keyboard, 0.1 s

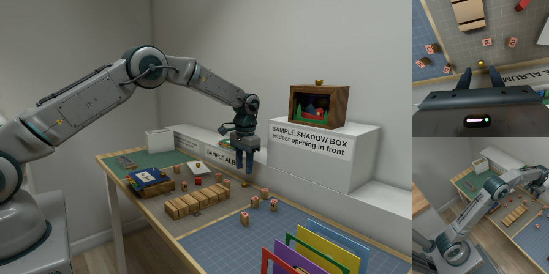R 127 332 802, 0 100 1, -50 -1 87, 42. Base. Camera 408, 0 26 96, 100 2 0

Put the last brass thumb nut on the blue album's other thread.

> d1 f2 w1 q1
